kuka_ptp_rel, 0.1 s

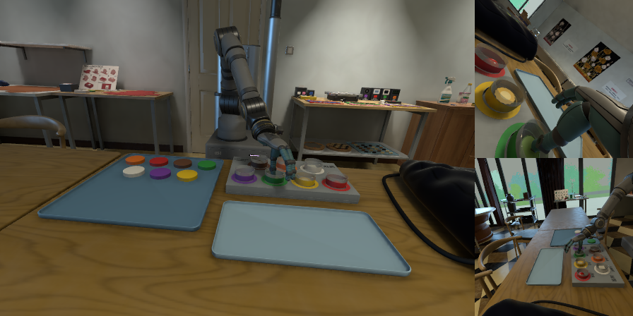R joints 14 24 33 117 0 -15 -15, 553 178 61, 34 15 -93, 84 39 38, 69, tips 13 -1 105, 20 81 105, 6 80 105. Torso joints 396. Base. Camera 1076 102 299, -93 -6 -36, -9 100 4

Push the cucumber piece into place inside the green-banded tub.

PTP_REL {A1 -0.47, A2 -0.04, A3 -0.28, A4 0.06, A5 0.41, A6 -0.13, A7 -0.19}
GRIP(69.8)
